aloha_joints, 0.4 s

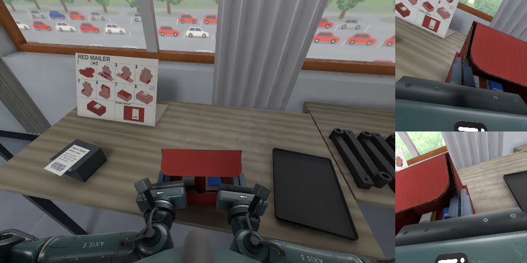R joints 22 34 -76 126 -52 -86 87, 419 -112 117, 99 -9 -13, -10 -99 -7, 2. L joints 31 32 -83 125 -45 -91 89, 424 91 117, 98 6 -17, 7 -99 8, 2. Torso joints 318. Base. Head 0 41. Camera 113 0 534, 75 0 -66, 0 -100 0
[0.539, 0.565, -1.451, 2.187, -0.794, -1.590, 1.562, 0.02, 0.378, 0.602, -1.323, 2.203, -0.916, -1.504, 1.520, 0.02, 0.318, 0.000, 0.000, 0.000, 0.001, 0.721]

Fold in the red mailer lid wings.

[0.537, 0.565, -1.453, 2.176, -0.808, -1.590, 1.569, 0.00, 0.386, 0.735, -1.350, 2.269, -0.879, -1.390, 1.488, 0.20, 0.318, 0.000, 0.000, 0.000, -0.002, 0.721]
